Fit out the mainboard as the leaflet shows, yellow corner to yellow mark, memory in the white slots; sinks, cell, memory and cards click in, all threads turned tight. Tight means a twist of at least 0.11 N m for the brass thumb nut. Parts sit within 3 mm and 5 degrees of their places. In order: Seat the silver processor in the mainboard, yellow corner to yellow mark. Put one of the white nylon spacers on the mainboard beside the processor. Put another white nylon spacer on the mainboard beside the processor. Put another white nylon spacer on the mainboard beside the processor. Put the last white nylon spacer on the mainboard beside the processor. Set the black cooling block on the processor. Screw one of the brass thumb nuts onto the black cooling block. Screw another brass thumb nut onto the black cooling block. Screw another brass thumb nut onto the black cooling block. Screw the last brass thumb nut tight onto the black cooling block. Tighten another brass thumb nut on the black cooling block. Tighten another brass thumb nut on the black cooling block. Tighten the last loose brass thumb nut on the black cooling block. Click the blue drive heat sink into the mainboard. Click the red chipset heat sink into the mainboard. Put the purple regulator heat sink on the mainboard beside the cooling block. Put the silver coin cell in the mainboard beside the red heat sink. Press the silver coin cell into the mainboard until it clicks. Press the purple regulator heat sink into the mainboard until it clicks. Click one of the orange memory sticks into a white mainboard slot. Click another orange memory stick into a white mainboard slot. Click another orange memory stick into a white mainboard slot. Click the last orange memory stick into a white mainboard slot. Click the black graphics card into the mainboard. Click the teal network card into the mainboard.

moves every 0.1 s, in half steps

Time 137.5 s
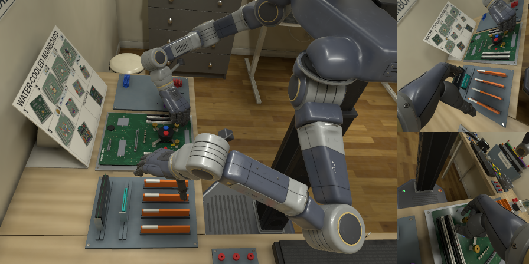C546 R499695450500600500575500434015t518526624i515568625m507544574r490541566l479539560e521650525 L496658357500600500576500435096t515512623i521394624m504394625r487393622l472396602e583638322

R469500481t499501500
R471500469t497499500e467482471
R465500469
R503500460
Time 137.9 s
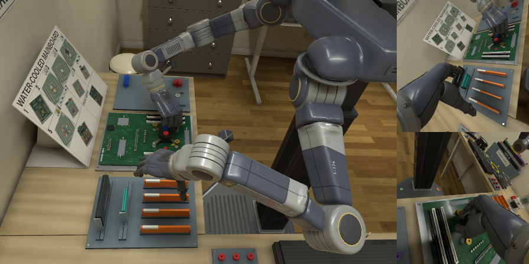C546 R494696443501600500576500434016t516525624i515569626m507544574r490541566l479539560e515646520 L496659357500600500576500435096t515512623i521394624m504394625r487393622l472396602e582638322

R551500452i500496499
R554498482i500499500
R535498521
R531498533
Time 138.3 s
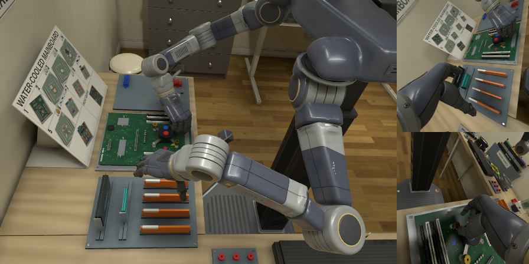C546 R502695441500600500575500434018t506523624i515568625m507544574r490541566l479539560e518649520 L496659356500600500576500435096t515512623i521394624m504394625r487393622l472396602e583638322

R531500535t507501500e523506529
R499500548t514505501e513496530
R464498555t514511500e499486520
R455498521t504505500
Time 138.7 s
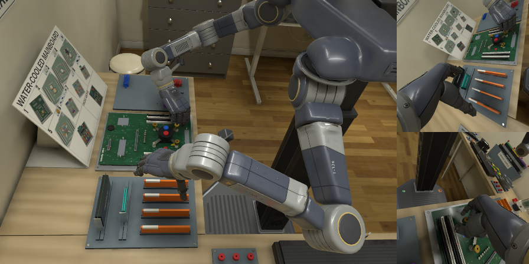C546 R499695450500600500575500434015t518526625i515568625m507544574r490541566l479539560e521649526 L496658357500600500576500435096t515512623i521394624m504394625r487393622l472396602e583638322

R469500481t499501500
R471500469t497499500
R465500469
R503500460
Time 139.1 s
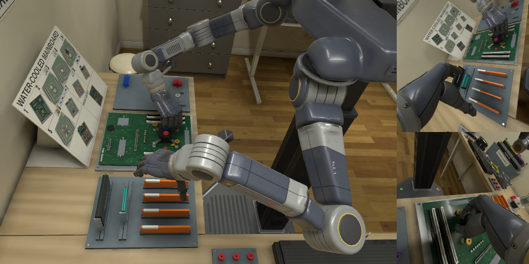C546 R494695443501600500576500434016t516525625i515569626m507544574r490541566l479539560e515647520 L496659357500600500576500435096t515512623i521394624m504394625r487393622l472396602e582638322

R551500452i500496499
R554500482i500499500
R535498521e519506525
R531498533
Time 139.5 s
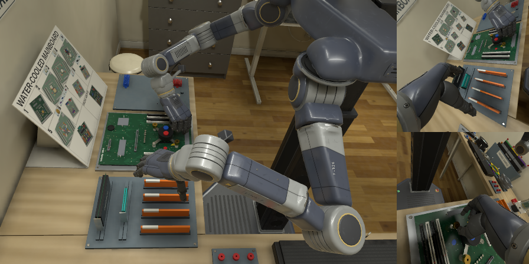C546 R502695441500600500576500434018t506523624i515568626m507544574r490541566l479539560e518649520 L496659356500600500576500435096t515512623i521394624m504394625r487393622l472396602e583638322

R531500535
R499500550t514505500
R464498555t514511500
R455498521t504505500
